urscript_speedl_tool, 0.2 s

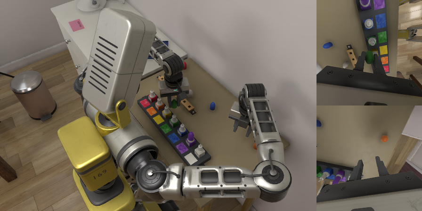R 263 845 576, -1 100 0, 87 1 -50, 37. L 14 835 715, 0 100 1, -99 0 -13, 23. Base. Camera 962, -5 76 65, 100 6 0

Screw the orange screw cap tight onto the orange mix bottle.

speedl(in_tool([0.082, 0.204, 0.048, 0.01, -0.01, -1.58]), a=5) # right
rq_move(169) # right
speedl(in_tool([0.087, 0.025, 0.024, 0.01, 0.00, -0.58]), a=5) # left
rq_move(254) # left
set_base([0.000, 0.000, 0.00])
